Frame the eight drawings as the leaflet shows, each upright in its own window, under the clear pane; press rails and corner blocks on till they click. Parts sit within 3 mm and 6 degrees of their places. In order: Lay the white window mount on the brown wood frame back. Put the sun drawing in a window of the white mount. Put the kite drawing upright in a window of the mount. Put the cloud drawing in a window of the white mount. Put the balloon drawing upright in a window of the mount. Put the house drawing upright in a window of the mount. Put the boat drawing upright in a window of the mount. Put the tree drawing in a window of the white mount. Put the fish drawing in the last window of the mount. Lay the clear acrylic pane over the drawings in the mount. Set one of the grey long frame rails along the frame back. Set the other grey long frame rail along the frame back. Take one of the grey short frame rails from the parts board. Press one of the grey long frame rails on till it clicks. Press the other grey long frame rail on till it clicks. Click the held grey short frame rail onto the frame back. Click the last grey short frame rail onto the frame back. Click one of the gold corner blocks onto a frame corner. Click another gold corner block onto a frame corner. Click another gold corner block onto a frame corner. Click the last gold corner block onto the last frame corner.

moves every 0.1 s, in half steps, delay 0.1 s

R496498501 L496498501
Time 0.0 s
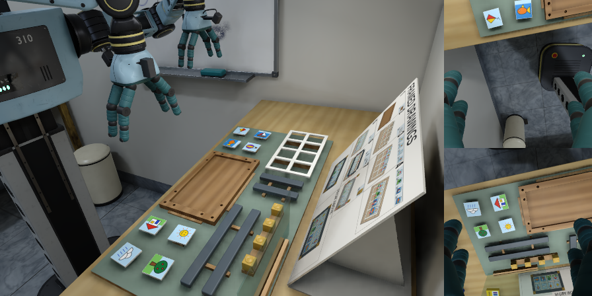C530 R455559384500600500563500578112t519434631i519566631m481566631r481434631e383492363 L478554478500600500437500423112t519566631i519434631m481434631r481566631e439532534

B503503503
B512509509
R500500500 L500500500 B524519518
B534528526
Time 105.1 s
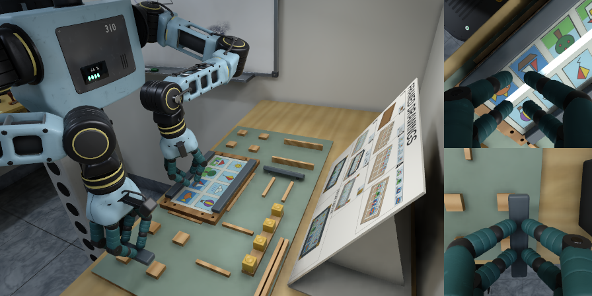C530 R448600342500600500453501412005t519491630i519512631m481512631r481491630e378526316 L469607402510599509595487529011t519514631i519486631m481487631r481513631e501550464

L495502575496606520500
L496508568494592516500
L495514557493572514500
L498518538495546509500
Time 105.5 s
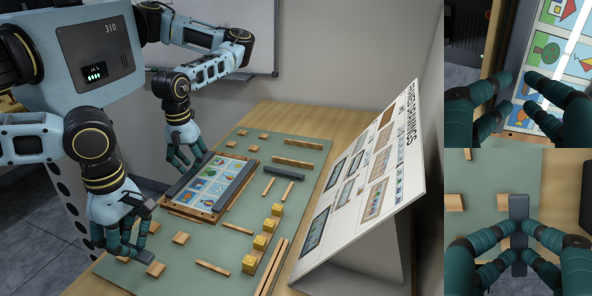C530 R448600342500600500453501412005t519491630i519512631m481512631r481491630e378526316 L468607414504600502596497471011t519514631i519487631m481487631r481514631e506548478

L497522521
L500520509
L499516503
L499510503
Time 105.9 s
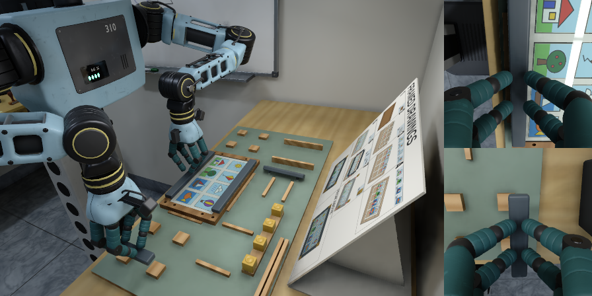C530 R448600342500600500453501412005t519491630i519512631m481512631r481491630e378526316 L468611418500600499588499452011t519514631i519487631m481487631r481514631e506548484

hold
hold
hold
Lt500495500i500505500m500505500r500495500
hold
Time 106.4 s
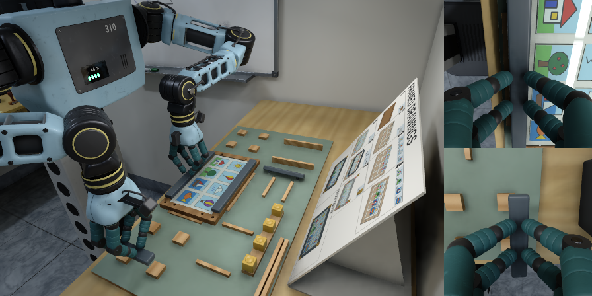C530 R448600342500600500453501412005t519491630i519512631m481512631r481491630e378526316 L468612418500600499588500452011t519514631i519487631m481487631r481514631e506549484

Lt500494500m500505500r500495500
Lt500499500i500505500m500505500
Lt500496498i500504498m500505498r500495498
Lt500492496i500510495m500511495r500489495
Lt500488494i500516492m500516491r500483491
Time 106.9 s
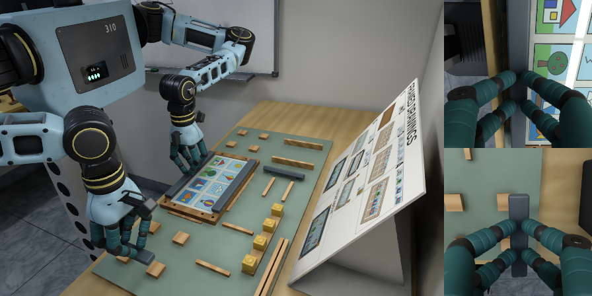C530 R448600342500600500453501412005t519491630i519512631m481512631r481491630e378526316 L468612418500600499588500452004t519510632i519490631m481490632r481511632e506549484

Lr500482491
L499502503
L499510503
L499518503
L499524503
L499526503
L499526503
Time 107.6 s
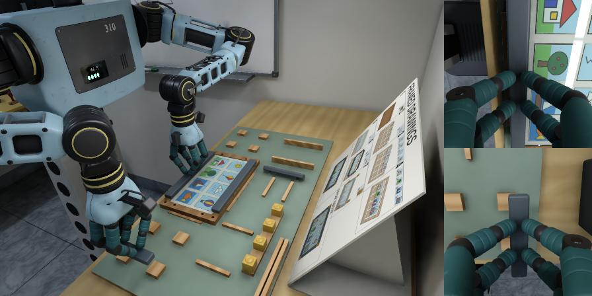C530 R448600342501600500453501412005t519491630i519512631m481512631r481491630e378526316 L468612418500600499588499453004t519510631i519490631m481490631r481510631e506549484

L499522503
L499512503
L499502503
L499496503
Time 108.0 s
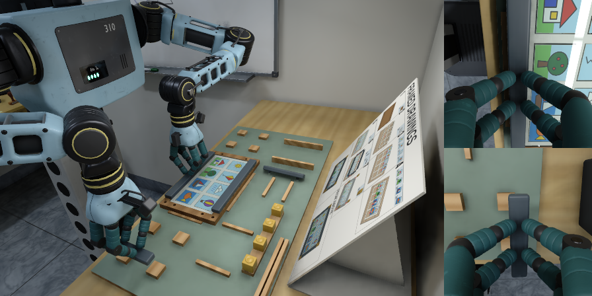C530 R448600342500600500453501412005t519491630i519512631m481512631r481491630e379526316 L468612418501600499588499452004t519510631i519490631m481490631r481511631e506549484

L499492503
hold
L497492503500500500500
hold
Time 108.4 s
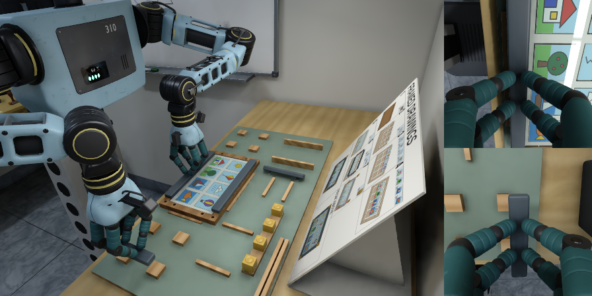C530 R448600342500600500453501412005t519491630i519512631m481512631r481491630e378526316 L468612418500600500588500453004t519510631i519490631m481490631r481511631e506549484

hold
hold
L499494503
L499492503
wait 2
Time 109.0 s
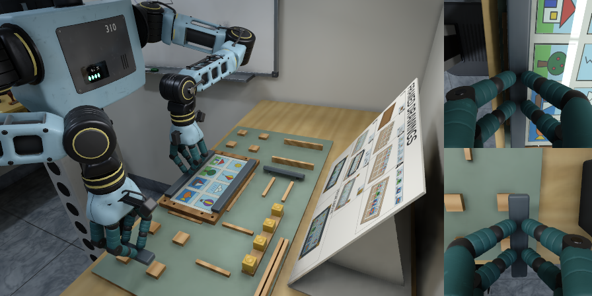C530 R448600342500600500453501412005t519491630i519512631m481512631r481491630e378526316 L468611418500600500588500452004t519511631i519490631m481490631r481511631e506548484

hold
L498500501
L498502501
L499504503
L499504503
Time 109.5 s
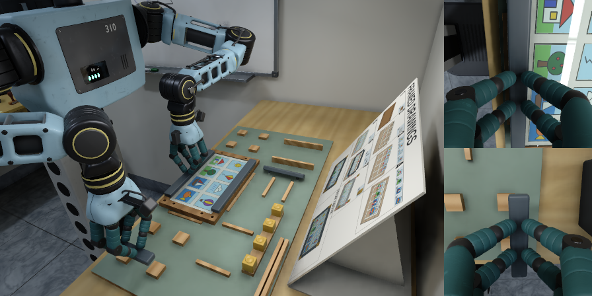C530 R448600342500600500453501412005t519491630i519512631m481512631r481491630e378526316 L468611418500600500588500452004t519511631i519490631m481490631r481511631e506548484

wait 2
Lr500483492
Lt500491496i500511495m500512495r500487494
L499502503t500498498i500503498m500503498r500496497
Lt500502500i500497500m500497500r500502500
Lt500503500i500496500m500496500r500503500
Li500495501m500495501r500503500
Lr500503500
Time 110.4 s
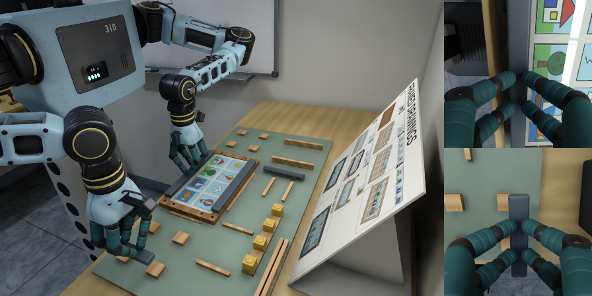C530 R448600342500600500453501412005t519491630i519512631m481512631r481491630e378526316 L468611418500600500588500453006t519512631i519489630m481489630r481511631e506549484

L499500503i500496501m500498501r500503500
hold
L499498503i500499500m500501500r500501500
L499494503i500501500m500501500r500499500
L499486503
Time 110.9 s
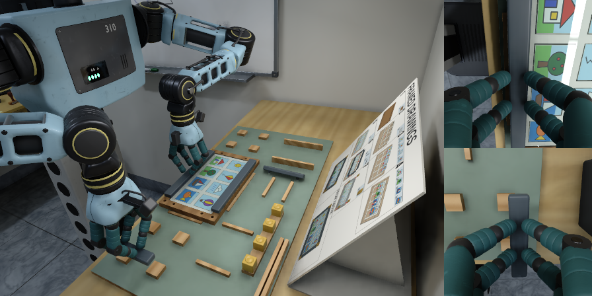C530 R448600342500600500453501412005t519491630i519512631m481512631r481491630e378526316 L468612418500600500588500453012t519513631i519485631m481486631r481515631e506549484

L503478501
L522472490i500501500
L546470476
L576474459
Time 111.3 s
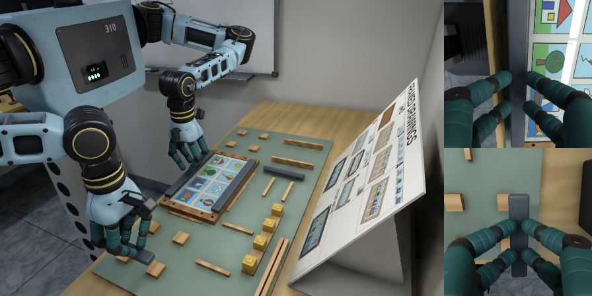C530 R448600342500600500453501412005t519491630i519512631m481512631r481491630e378526316 L468609418500600500588500452011t519514631i519486631m481486631r481514631e507547484

L599484448
L613494439
L616504440
L599514448
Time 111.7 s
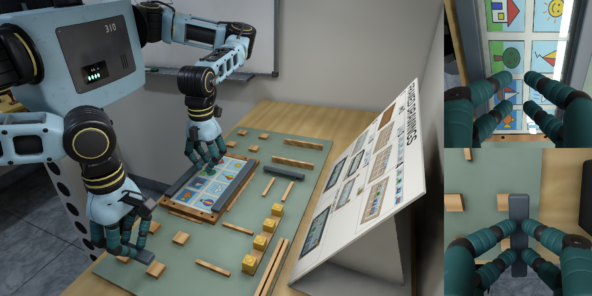C530 R448600342500600500453500412005t519491630i519512631m481512631r481491630e378526316 L482606410500600500588501452011t519514631i519486631m481486631r481514631e507544482

L576522460e496498473
L548524476
L524524489
L508520498
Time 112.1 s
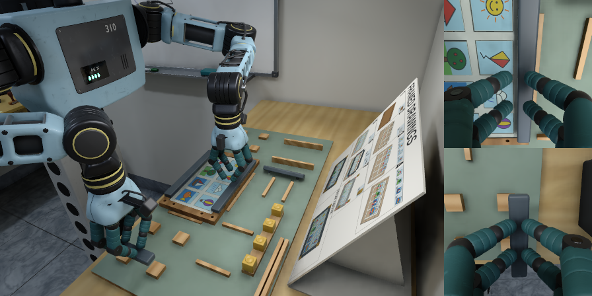C530 R448600342500600500453500412005t519491630i519512631m481512631r481491630e378526316 L496609403499600500588501452011t519514631i519486631m481487631r481514631e507544478

L501516502
L499510503
L499506503
hold
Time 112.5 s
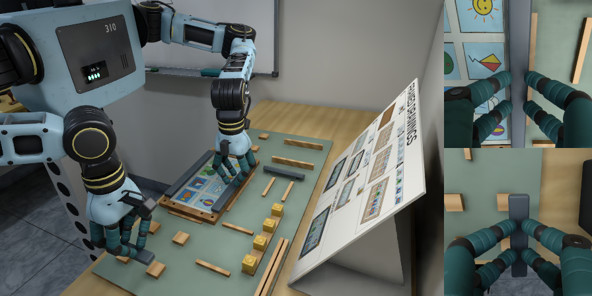C530 R448600342500600500453501412005t519491630i519512631m481512631r481491630e378526316 L497612402500600500588500452011t519514631i519486631m481487631r481514631e506545477

hold
hold
Lt500495500i500505500m500506500r500496500
hold
Lt500495500i500505500m500506500r500496500
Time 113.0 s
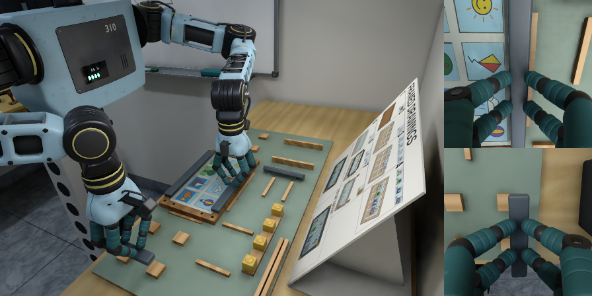C530 R448600342500600500453501412005t519491630i519512631m481512631r481491630e378526316 L497612402500600500588500453009t519513631i519487631m481487631r481513631e506545478

Lt500500499i500506499m500507499r500501500
Lt500500499i500506499
Lt500494498i500506497m500507497r500493497
Lt500489496i500511494m500512493r500486494
Lt500486494i500516491m500517491r500481492
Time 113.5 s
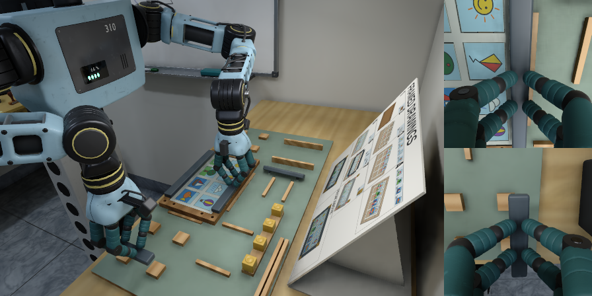C530 R448600342500600500453501412005t519491630i519512631m481512631r481491630e378526316 L497612402500600500588500452004t519512632i519492631m481492632r481513631e506545478

hold
L501500502
hold
L503500501
L503500501
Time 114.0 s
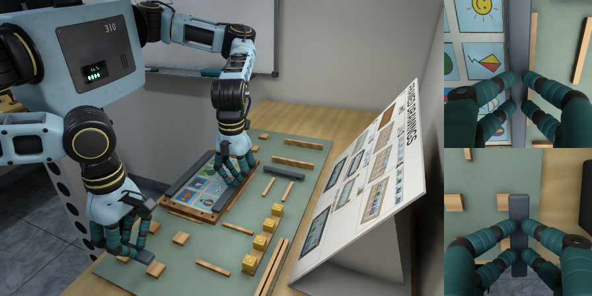C530 R448600342500600500453501412005t519491630i519512631m481512631r481491630e378526316 L497612402500600500588500453004t519511631i519491631m481491632r481511631e506545478

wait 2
L501502502
L499506503
L499512503
L499518503
L499524503
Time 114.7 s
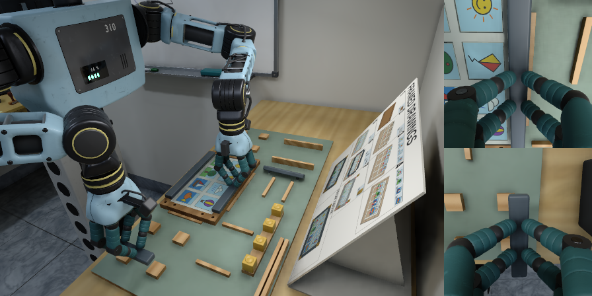C530 R448600342500600500453501412005t519491630i519512631m481512631r481491630e378526316 L498612402500600499588500452004t519511631i519490631m481491632r481511631e506545478

L499528503
hold
L500524504
L502514504
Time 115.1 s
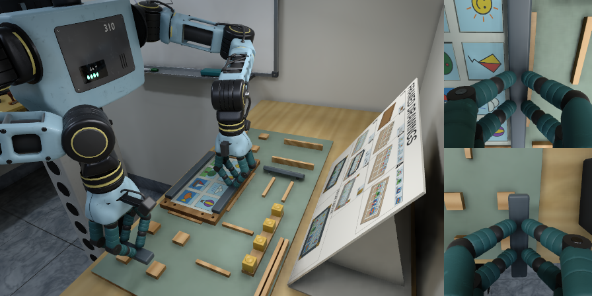C530 R448600342501600500453501412005t519491630i519512631m481512631r481491630e379526316 L498612402500600499588499452004t519511631i519490631m481491632r481511631e506546477

L500504504
L500498504
L499494503
L499492503
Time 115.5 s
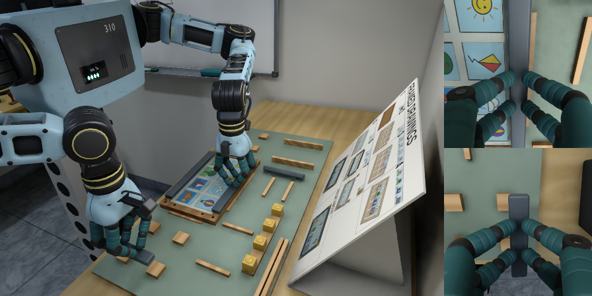C530 R448600342500600500453501412005t519491630i519512631m481512631r481491630e379526316 L498612402500600499588500452004t519511631i519490631m481491632r481511631e506546478

hold
L499494503
hold
hold
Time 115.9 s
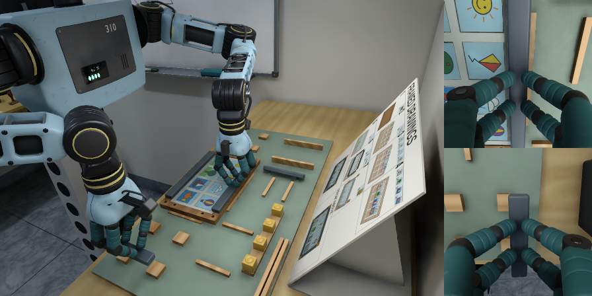C530 R448600342500600500453501412005t519491630i519512631m481512631r481491630e378526316 L498612402500600499588500452004t519511631i519490631m481490632r481511631e506545478

L499500503
L499502503
hold
L499502503
hold
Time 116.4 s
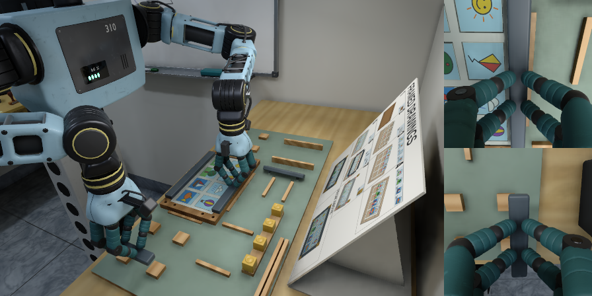C530 R448600342500600500453501412005t519491630i519512631m481512631r481491630e378526316 L498612402500600499588500452004t519511631i519490631m481490632r481511631e506545478

hold
R513502527 L499498503t500488495i500517492m500518491r500483492
R528504555 L499496503t500491496i500512494m500513493r500488494
R546508587e594490499 Lt500498499i500503498m500504498r500496498
R556510608e619490505 L499492503t500502500i500497500m500497499r500502500
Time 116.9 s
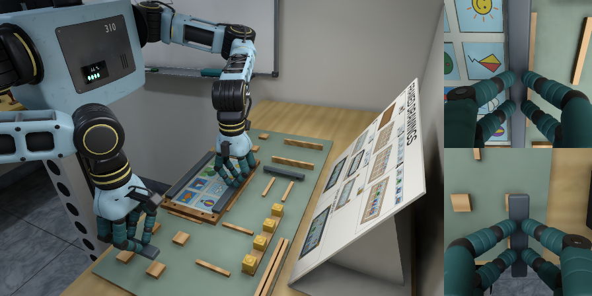C530 R451601347500600500453500412005t519491630i519512631m481512631r481491630e382526316 L498612402500600500588500452004t519511631i519490631m481490632r481511631e506546478

R562512621e638492518 L499484503t500503500i500496500m500496500r500503500
R564516625 L503476505498496501500m500495500
R565520626 L519472513494482505500m500497500
R563522623 L540472525489460509500m500499500
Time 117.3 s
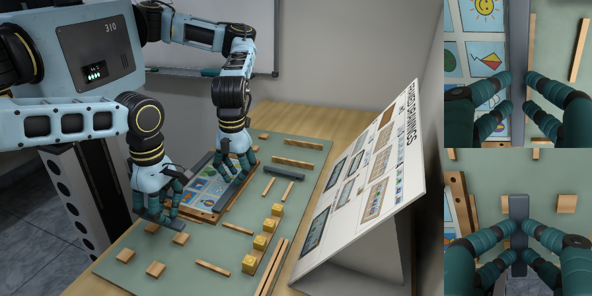C530 R461603365500600500453500412005t519491630i519512631m481512631r481491630e402525318 L498610402500600499589500453010t519513631i519487631m481487631r481513631e507545478

R554524607 L561476536482434517500
R542526586 L572484546477412526500
R525520555 L579490547476400533500e496508597
L580496549478396539500e491508590
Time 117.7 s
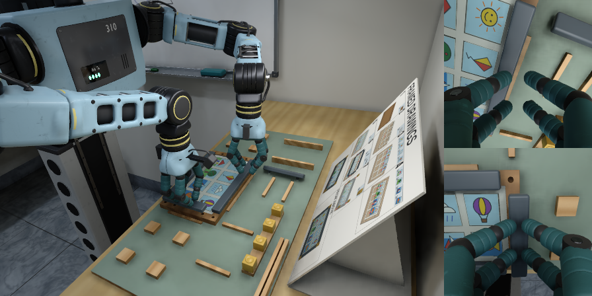C530 R469607381500600500453500412005t519491630i519512631m481512631r481491630e421528326 L507606407492599488599507488011t519514631i519486631m481486631r481514631e507545488

L581498546481396544500e488508578
L578502545483396550500
L581506546486398555500
L578510545488404556500
